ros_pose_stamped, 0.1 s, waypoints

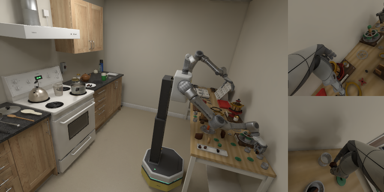R 795 -297 907, -2 0 -100, 71 -70 -1, 10, tips 15 32 135, 17 68 136, 7 47 74, -11 45 65. L 590 391 1243, 0 0 -100, -96 29 0, 104, tips 9 10 133, 25 -112 135, 7 -113 135, -11 -113 131. Base. Camera 44 -1620 1772, -22 90 -37, 96 27 9
right_pose: {position: {x: 0.7954, y: -0.2970, z: 0.9066}, orientation: {x: -0.922, y: -0.387, z: 0.007, w: 0.005}}
right_gripper: {position: 0.0100}
right_thumb: {thumb_x: 0.0154, thumb_y: 0.0317, thumb_z: 0.1345}
right_index: {index_x: 0.0169, index_y: 0.0684, index_z: 0.1360}
right_middle: {middle_x: 0.0068, middle_y: 0.0472, middle_z: 0.0741}
right_ring: {ring_x: -0.0108, ring_y: 0.0446, ring_z: 0.0654}
left_pose: {position: {x: 0.5898, y: 0.3913, z: 1.2429}, orientation: {x: 0.595, y: -0.804, z: -0.001, w: 0.001}}
left_gripper: {position: 0.1037}
left_thumb: {thumb_x: 0.0088, thumb_y: 0.0100, thumb_z: 0.1331}
left_index: {index_x: 0.0249, index_y: -0.1124, index_z: 0.1349}
left_middle: {middle_x: 0.0065, middle_y: -0.1126, middle_z: 0.1353}
left_ring: {ring_x: -0.0114, ring_y: -0.1133, ring_z: 0.1313}
base: {forward: 0.0000, left: 0.0000, turn_left: 0.000}

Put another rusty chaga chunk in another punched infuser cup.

right_pose: {position: {x: 0.8334, y: -0.2880, z: 0.9071}, orientation: {x: -0.921, y: -0.389, z: -0.002, w: 0.001}}
right_gripper: {position: 0.0000}
right_thumb: {thumb_x: 0.0163, thumb_y: 0.0381, thumb_z: 0.1328}
right_index: {index_x: 0.0176, index_y: 0.0622, index_z: 0.1344}
right_middle: {middle_x: 0.0067, middle_y: 0.0472, middle_z: 0.0739}
right_ring: {ring_x: -0.0108, ring_y: 0.0442, ring_z: 0.0656}
left_pose: {position: {x: 0.5896, y: 0.3918, z: 1.2424}, orientation: {x: 0.595, y: -0.804, z: -0.001, w: 0.001}}
left_thumb: {thumb_x: 0.0088, thumb_y: 0.0099, thumb_z: 0.1331}
base: {forward: -0.0007, left: 0.0000, turn_left: 0.000}
